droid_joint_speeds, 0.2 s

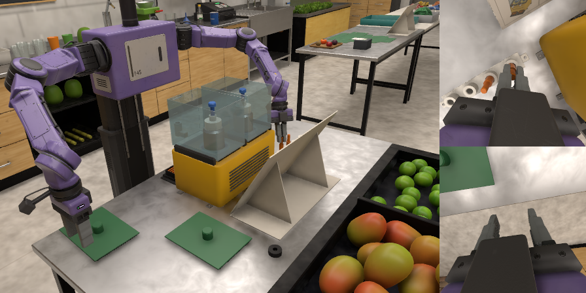R joints 105 63 44 58 -43 -79 -81, 519 -594 146, 1 0 -100, 100 0 1, 54. L joints 82 55 71 87 -76 -55 7, 572 280 76, 23 -20 -95, -64 -76 0, 10. Torso joints 785. Base. Camera 1238 -884 718, -58 68 -45, 77 64 -4

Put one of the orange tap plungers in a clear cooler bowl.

[0.00, 0.00, 0.00, 0.00, 0.00, 0.00, 0.00, 0.43, 0.34, 0.18, 0.00, 0.31, 0.15, -0.33, 0.23, 1.00, 0.000, 0.000, 0.000, 0.00]
